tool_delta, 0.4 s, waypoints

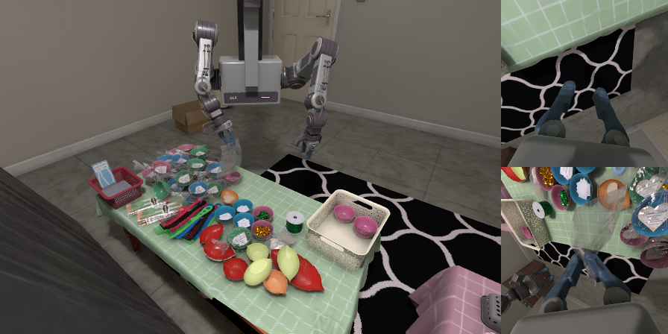R -86 504 958, 42 88 -22, -78 47 42, 1. L 239 562 975, -8 97 24, -31 -26 92, 27. Base. Camera 770, 0 55 84, 100 1 0

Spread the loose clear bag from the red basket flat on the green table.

R425462561503481464499 L501501499500500500500 B500500500
